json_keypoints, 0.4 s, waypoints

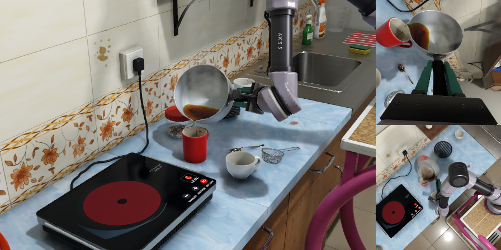R 659 114 219, 77 -56 -32, 2 -48 88, 30. Camera 66 1282 746, 50 -75 -43, -84 -55 -1
{"arm": {"points": [567.0, 180.2, 257.4, 658.8, 125.6, 197.3, 659.6, 101.6, 241.3]}}

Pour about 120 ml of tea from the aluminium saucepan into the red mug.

{"arm": {"points": [565.7, 187.2, 250.3, 659.0, 122.6, 210.1, 658.8, 114.2, 228.3]}}
